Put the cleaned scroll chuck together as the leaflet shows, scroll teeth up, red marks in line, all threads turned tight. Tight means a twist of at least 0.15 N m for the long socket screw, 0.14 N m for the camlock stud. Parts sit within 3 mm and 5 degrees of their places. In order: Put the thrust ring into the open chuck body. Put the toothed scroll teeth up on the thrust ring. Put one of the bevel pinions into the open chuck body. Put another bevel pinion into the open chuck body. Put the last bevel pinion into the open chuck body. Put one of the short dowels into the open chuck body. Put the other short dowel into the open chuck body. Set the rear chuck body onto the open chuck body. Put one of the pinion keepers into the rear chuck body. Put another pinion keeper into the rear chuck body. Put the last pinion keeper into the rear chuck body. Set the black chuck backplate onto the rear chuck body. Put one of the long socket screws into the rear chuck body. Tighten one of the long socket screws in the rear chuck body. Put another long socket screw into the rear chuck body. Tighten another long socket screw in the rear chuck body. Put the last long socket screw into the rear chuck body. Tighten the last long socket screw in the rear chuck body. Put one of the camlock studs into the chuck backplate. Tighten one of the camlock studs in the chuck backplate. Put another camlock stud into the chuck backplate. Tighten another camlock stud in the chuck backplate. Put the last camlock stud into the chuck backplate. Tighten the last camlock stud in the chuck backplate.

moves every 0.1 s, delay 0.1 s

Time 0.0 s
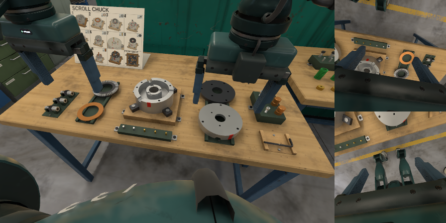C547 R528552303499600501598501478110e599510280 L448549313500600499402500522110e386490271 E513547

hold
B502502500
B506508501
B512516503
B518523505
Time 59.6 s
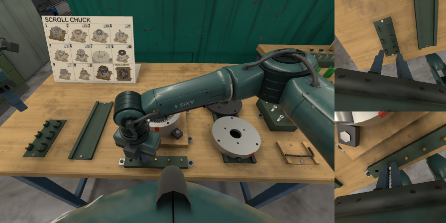C547 R480606302500600500595500469006e553537309 L390578326500600500586500448029e367537256 E502547

R507455513
R512453523
R519458535
R524469543
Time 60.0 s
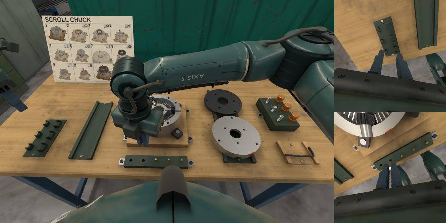C547 R485585311500600500595500470006e560528309 L390578326500600500586500448029e367537256 E502547

R527482549
R529492552
R530500554
R529507552
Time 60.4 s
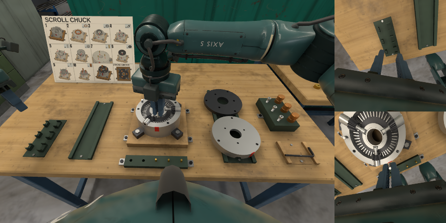C547 R495580330500600499595500470006e568527308 L390578326500600500586500448029e367537256 E502547

R525511546
R520513537
R513513524
R507512512
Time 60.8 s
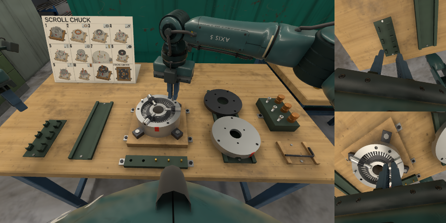C547 R506585348500600500595500469006e569530308 L390578326500600500586500448029e367537256 E502547

R502509505
R500508501
R500505500
R500502500
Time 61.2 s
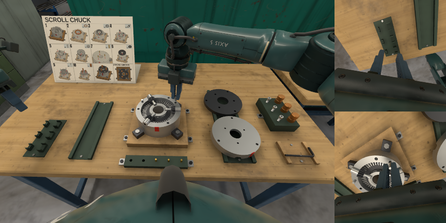C547 R506589350500600500595500470006e569532308 L390578326500600500586500448029e367537256 E502547

hold
hold
R500501500
R500502499
R500504499
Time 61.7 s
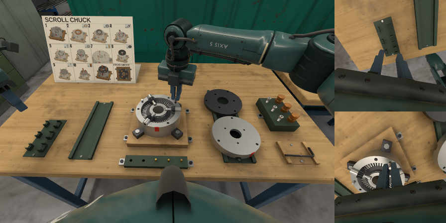C547 R506589350500600500595500469006e569532308 L390578326500600500586500448029e367537256 E502547

R500505500
R500506500
R499506500
R499506500
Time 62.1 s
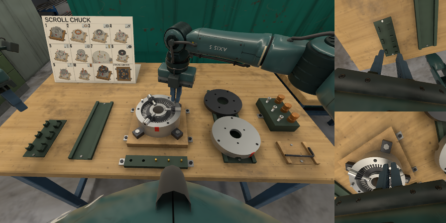C547 R506592350500600500595500469006e569533308 L390578326500600500586500448029e367537256 E502547

R500506500
hold
R500502500
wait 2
R500500500
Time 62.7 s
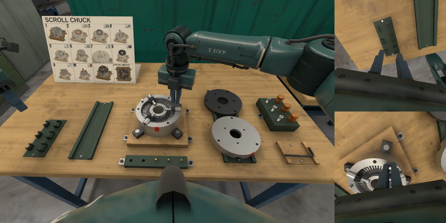C547 R506593350500600500595500469006e569534308 L390578326500600500586500448029e367537256 E502547

hold
hold
hold
R500500500500500500514
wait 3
